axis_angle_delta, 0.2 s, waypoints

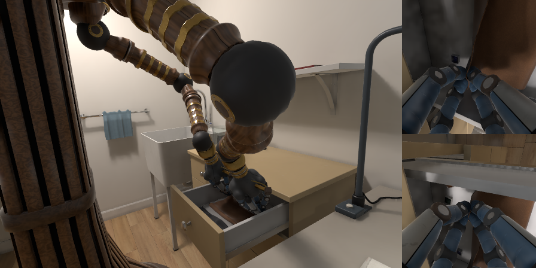R 514 -270 63, 44 -4 -90, -62 71 -33, 0, tips 0 -8 180, 11 3 184, 0 12 181, -11 -1 183. L 514 -77 63, 43 3 -90, -63 -71 -33, 0, tips 0 8 182, 13 -5 181, 1 -12 181, -11 -1 183. Base. Camera 0 -781 494, 48 86 -18, 86 -50 -7

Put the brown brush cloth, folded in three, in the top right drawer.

right position: -0.1 0.0 -0.2; rotation: 0.31 0.95 0.00 0.6; gripper: 0.0; thumb: 0.0 1.5 -0.9; index: -2.7 -0.3 -1.6; middle: 0.0 -2.4 -1.5; ring: 2.6 0.0 -1.6
left position: -0.1 0.0 -0.1; rotation: 0.31 0.95 0.00 0.6; gripper: 0.0; thumb: 0.0 -2.0 -1.1; index: -2.4 0.5 -1.4; middle: -0.1 2.2 -1.4; ring: 2.6 0.1 -1.6
